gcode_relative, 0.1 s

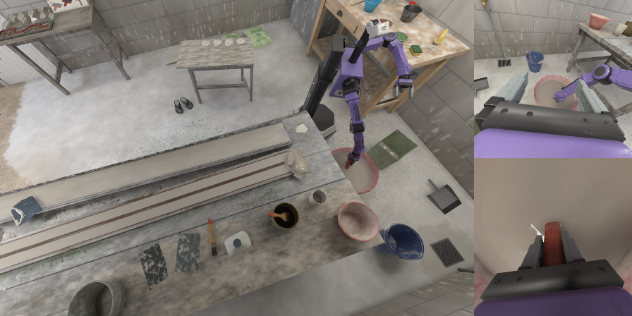R 348 -541 255, -1 -36 -93, -100 7 -2, 38. L 454 -218 884, 8 -94 -34, -100 -9 0, 94. Base. Camera -490 -1516 2030, -15 41 -90, 97 23 -5

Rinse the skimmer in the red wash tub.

T1 G91 G1 X-0.4 Y-0.1 Z0.1 A0.0 B0.0 C0.0 S0.3
